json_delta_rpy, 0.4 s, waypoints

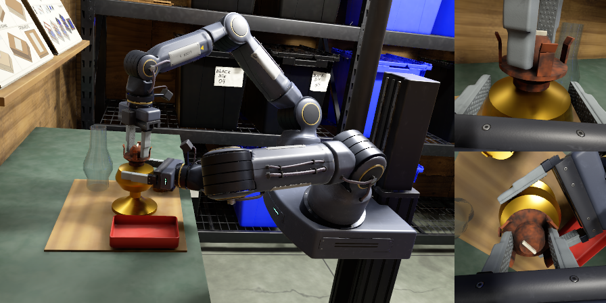R 555 -30 176, 0 0 -100, -68 73 0, 44. L 560 -32 123, 94 -35 -3, -35 -94 0, 99. Camera 526 1060 561, -18 -93 -32, -98 15 11

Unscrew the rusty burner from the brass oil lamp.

{"right": {"position": {"x": 0.3, "y": -0.1, "z": 0.1}, "rotation": {"roll": -0.1, "pitch": 0.1, "yaw": -0.1}, "grip": 0.26}, "left": {"position": {"x": 0.0, "y": 0.0, "z": -0.6}, "rotation": {"roll": 0.0, "pitch": 0.1, "yaw": 0.0}, "grip": 0.81}}
